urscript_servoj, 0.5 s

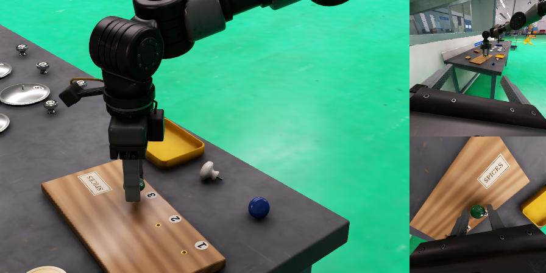R joints 59 27 7 18 -38 -78 -127, 647 -525 47, 1 0 -100, -66 -75 0, 41. L joints 15 46 -45 123 -14 -2 -152, 442 82 206, 44 -89 -7, -87 -41 -26, 110. Torso joints 840. Camera 1110 162 586, -57 -66 -49, -75 66 0
servoj([1.0294, 0.4640, 0.1159, 0.3206, -0.6693, -1.3580, -2.2206]) # right
rq_move(161) # right
servoj([0.2610, 0.7962, -0.7853, 2.1539, -0.2472, -0.0264, -2.6615]) # left
rq_move(0) # left
set_torso([0.840])

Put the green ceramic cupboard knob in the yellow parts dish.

servoj([0.9556, 0.4213, 0.2305, 0.4685, -0.4990, -1.4710, -1.6399]) # right
